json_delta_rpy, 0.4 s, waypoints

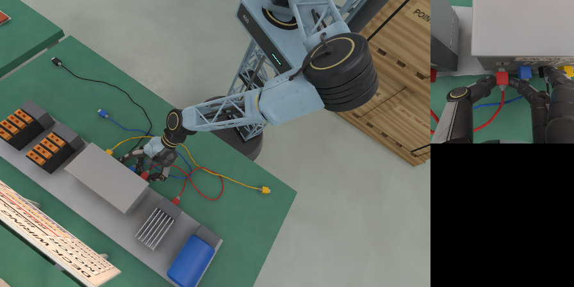R 715 232 910, 55 13 -83, 35 -93 9, 20, tips 0 -22 175, 30 95 176, 0 20 177, -30 96 176. Base. Camera 787 493 1825, -37 -25 -90, -84 50 21

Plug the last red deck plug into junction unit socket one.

{"arm": {"position": {"x": 6.6, "y": 3.0, "z": -0.3}, "grip": 0.03, "thumb": {"thumb_x": 0.0, "thumb_y": 19.6, "thumb_z": -7.9}, "index": {"index_x": 0.0, "index_y": 0.3, "index_z": 0.0}, "middle": {"middle_x": 0.0, "middle_y": -28.6, "middle_z": -12.3}, "ring": {"ring_x": 0.0, "ring_y": -0.3, "ring_z": 0.1}}, "base": {"forward": -0.1, "left": 0.0, "turn_left": 0.0}}
